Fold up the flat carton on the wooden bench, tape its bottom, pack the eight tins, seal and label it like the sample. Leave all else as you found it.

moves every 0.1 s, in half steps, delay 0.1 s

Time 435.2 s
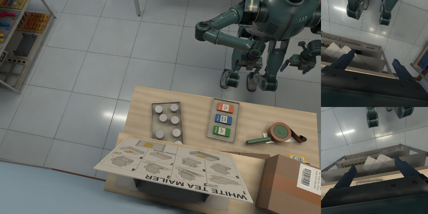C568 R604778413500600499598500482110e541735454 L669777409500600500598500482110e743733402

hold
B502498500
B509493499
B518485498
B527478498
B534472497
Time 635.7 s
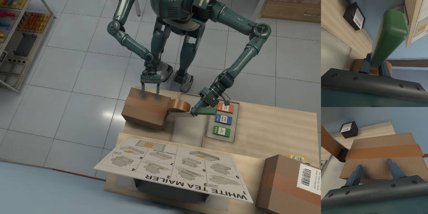C568 R467774374493554416400500509070e416745472 L524748339430534437446417515022e608719432

L489516501501500504500
L484514504
L484512504
L484514504
L486514504
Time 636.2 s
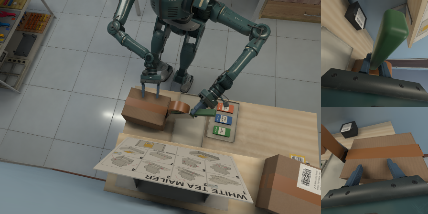C568 R467774374493554416400500509070e416745472 L523752339430533437447417515022e607720431

L486512506501500502500
L479500509501500498500
L473486509500502494500
L470478510498502493500
Re502504501 L470478512498500493500e494486492
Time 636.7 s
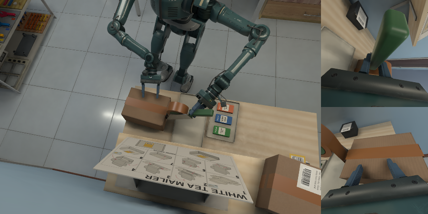C568 R467774374493554416400500509070e416745472 L521754339432537436441421516022e606719430

L467478514498500491500
L463476513497500489500
L459476513496502484500
L459476513496502486500
L471482508497500495500
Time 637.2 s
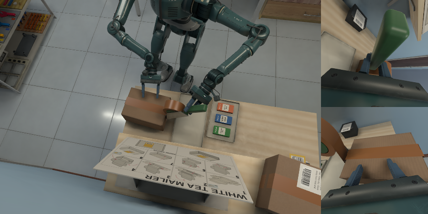C568 R467774374493554416400500509070e416745472 L515749341440545434428433520022e603716427

L482492505501500504500
hold
hold
L505494497505500512500
L521488493504500514500
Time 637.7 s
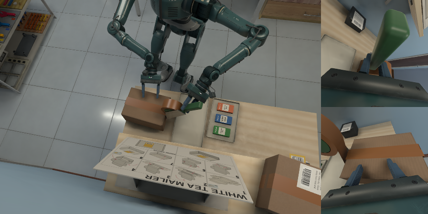C568 R468774374493554416400500509070e416745472 L512747342443547433424439522022e602715425

L532484488504500516500
R497520503 L539484486501500511500
R496506505 L542472485502500509500
R497484510 L542454485502498507500
R498454514 L546434484502498509500
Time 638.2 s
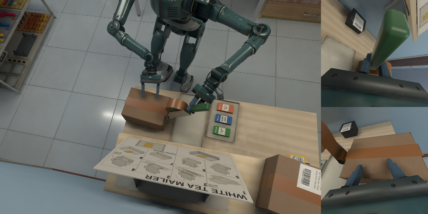C568 R467774374493555416400500509070e416744472 L520744340438544435430432520022e606717430

R499430518 L546424486501500511500
R498450514 L531446492502500509500
R498480506
hold
R500500500
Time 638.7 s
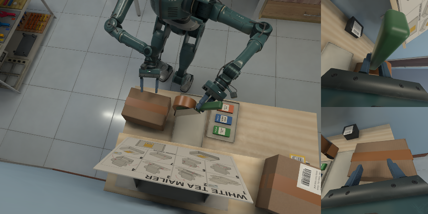C568 R467763378493556417400500509070e413740472 L528731337437542435433428519022e608717432

hold
L499498502
B503502500
B510508500
B521517500
B530525500
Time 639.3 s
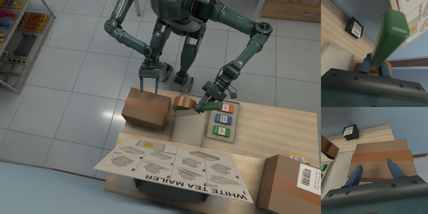C568 R467763376493556417400500509070e414740470 L528731336437542435433428519022e608717430

B536529500
B537530500
B534528500
B527523500
B518515500
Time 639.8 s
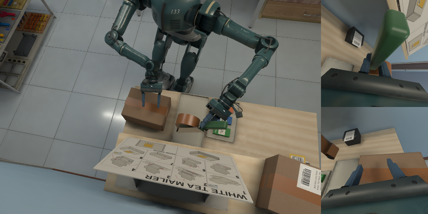C568 R470763353493556418400500509070e417740448 L532731313437542435433428519022e611717408

hold
hold
hold
hold
hold
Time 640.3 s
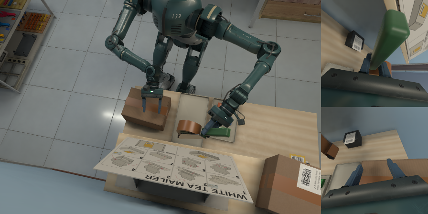C568 R471763348493556417400500509070e418740443 L532731308437542435433428519022e612717403

hold
hold
L530502535507516483500
L560508569512532464500
L582508585512542456500
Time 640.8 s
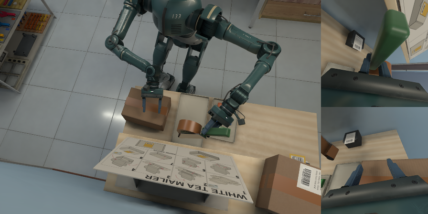C568 R471763348493556418400500509070e418740443 L534732309437546438430431520022e613717404

L586510578512542456500
L591514567514542456500
L597516561515540454500
L604520552515540454500
L607524542515540454500
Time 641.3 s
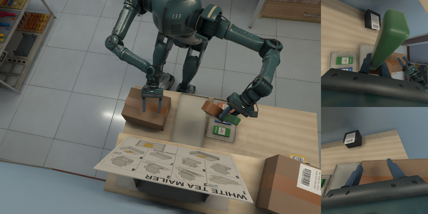C568 R471763348493556417400500509070e418740443 L557735328445578468418459541022e616720409

L608532530515540454500
L610536523515540452500
L610544514515540452500
L609550506515542452500
L607558497516540450500
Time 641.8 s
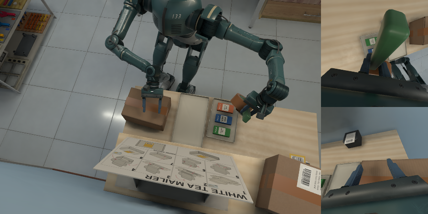C568 R471763348493556417400500509070e418740443 L585743336476597495426485566022e615718406

L605564488516540450500
L600576478516540450500
L594584468518540451500
Re500500500 L585594457516538450500e462492456
L576598451515538452500e452494447
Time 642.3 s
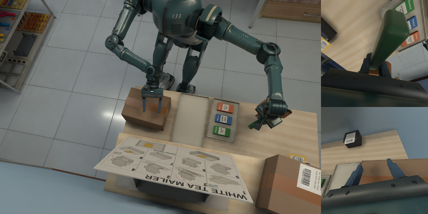C568 R471763348493556417400500509070e418740443 L611761331518598509452501588022e610717400

L565600446513536454500
L552604446512532458500
L535596456509524467500
L520584472506514477500
L510568488504506487500
